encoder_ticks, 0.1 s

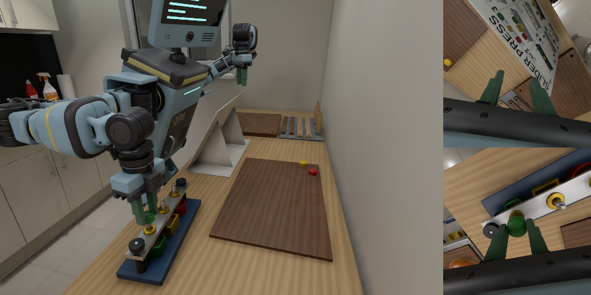R joints 106 111 -79 115 -86 92 14, 277 -577 129, 0 0 -100, 15 99 0, 31. L joints 141 40 -77 120 124 -104 -56, 337 151 322, 0 0 -100, -60 80 0, 43. Torso joints 433. Base. Camera 576 -947 478, -28 88 -39, 96 29 -3
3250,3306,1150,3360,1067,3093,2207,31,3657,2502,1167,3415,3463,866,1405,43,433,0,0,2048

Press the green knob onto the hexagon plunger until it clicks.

3241,3306,1135,3357,1061,3071,2204,21,3657,2498,1166,3411,3462,866,1406,43,432,0,0,2048
